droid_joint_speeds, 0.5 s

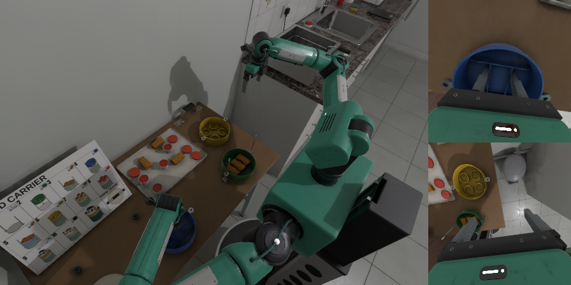R joints 114 61 -92 106 -73 105 -132, 525 -337 310, 0 0 -100, 0 -100 0, 110. L joints 104 74 -121 135 -100 75 -117, 385 328 43, 0 0 -100, 2 -100 0, 48. Torso joints 572. Base. Camera 93 538 1034, 36 -52 -78, -76 -65 8

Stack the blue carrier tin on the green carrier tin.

[0.00, 0.00, 0.00, 0.00, 0.00, 0.00, 0.00, 0.00, 0.32, -0.31, 0.33, 0.05, 0.58, 0.27, 0.27, 0.65, 0.000, 0.000, 0.000, 0.000]
